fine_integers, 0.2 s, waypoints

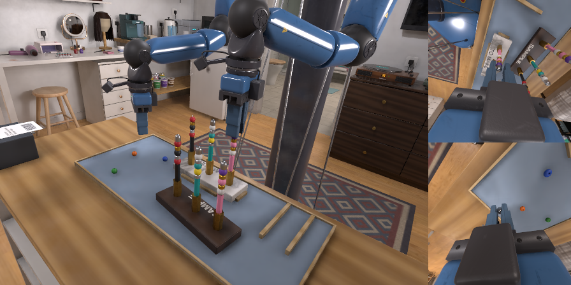R 455 -269 65, 0 0 -100, 48 87 0, 11. L 449 66 177, 0 0 -100, 98 20 0, 18. Base. Camera 892 354 404, -71 -55 -45, -64 77 7
45504,-26898,6507,-7850,-30398,0,1111,44877,6556,17737,-19845,-24351,55,1831,0,0,0

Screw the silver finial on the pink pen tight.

45509,-26898,6505,-7850,-30398,0,815,44889,6556,17747,-19859,-24338,58,831,-1,6,1
